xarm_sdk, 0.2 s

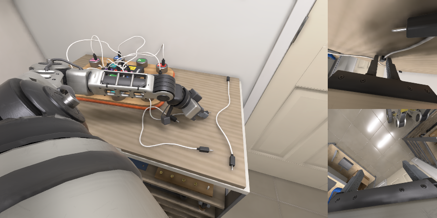R 343 -381 292, 0 0 -100, 0 100 0, 110. L 460 264 35, 67 -26 -69, 37 93 0, 23. Base. Head 49 44. Camera 94 62 424, 48 55 -69, 75 -66 0
right.set_servo_cartesian([343.0, -380.8, 292.0, 180.0, 0.0, 179.9])
right.set_gripper_position(850)
left.set_servo_cartesian([459.7, 263.8, 35.0, -179.8, 46.0, 158.6])
left.set_gripper_position(176)
base.move(0.0, 0.0, 0.0)
head.move(48.7, 43.5)

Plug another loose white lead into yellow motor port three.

left.set_servo_cartesian([459.4, 264.1, 43.0, -179.8, 46.0, 158.7])
head.move(48.6, 43.5)
